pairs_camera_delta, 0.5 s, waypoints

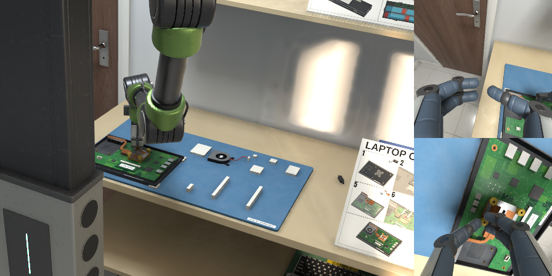R -227 18 1954, -6 90 42, 6 43 -90, 4, tips 0 -11 146, 12 10 147, -12 10 147. L -462 -224 1906, 11 28 95, 97 19 -17, 12, tips 0 15 129, 12 -14 130, -12 -14 131. Base. Camera 1854, 7 -88 -47

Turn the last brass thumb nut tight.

R: position x=+2 y=+1 z=-1 rotation rx=-3.6 ry=+46.2 rz=+25.0 grip=-4 thumb thumb_x=+0 thumb_y=+7 thumb_z=-3 index index_x=+0 index_y=-4 index_z=-2 middle middle_x=+0 middle_y=-3 middle_z=-2 | L: position x=+0 y=+0 z=+0 thumb thumb_x=+0 thumb_y=-1 thumb_z=+0 index index_x=+0 index_y=+0 index_z=+0 middle middle_x=+0 middle_y=+1 middle_z=+0 | base forward=+0 left=+0 turn_left=+0.0
